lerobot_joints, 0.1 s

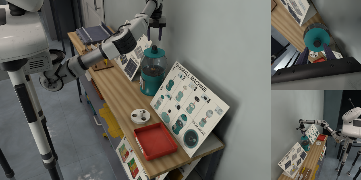R joints 28 117 -86 68 -66 104 -23, 810 100 350, 0 -1 -100, 92 -38 0, 50. Torso joints 680. Camera 197 -964 909, 34 72 -60, 91 -42 0
{"j1.pos": 27.5, "j2.pos": 117.3, "j3.pos": -86.2, "j4.pos": 67.9, "j5.pos": -65.9, "j6.pos": 103.7, "j7.pos": -23.4, "grip.pos": 45, "t1.pos": 679.9}

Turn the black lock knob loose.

{"j1.pos": 28.1, "j2.pos": 116.2, "j3.pos": -86.9, "j4.pos": 69.5, "j5.pos": -66.3, "j6.pos": 102.1, "j7.pos": -20.8, "grip.pos": 45, "t1.pos": 679.9}
